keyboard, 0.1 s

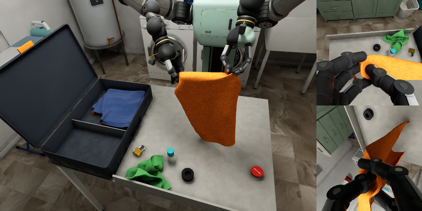R 28 497 650, 32 68 -66, 39 54 75, 0, tips 0 3 141, 23 -8 141, 0 19 150, -23 -10 141. L 210 419 571, -32 75 -58, -88 0 48, 2, tips 0 3 144, 23 -13 143, 0 -18 149, -23 1 145. Base. Camera 853, -7 70 71, 99 10 0

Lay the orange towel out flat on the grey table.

R> a2 r10 s4 j2 L> d4 f1 s3 q1 x2
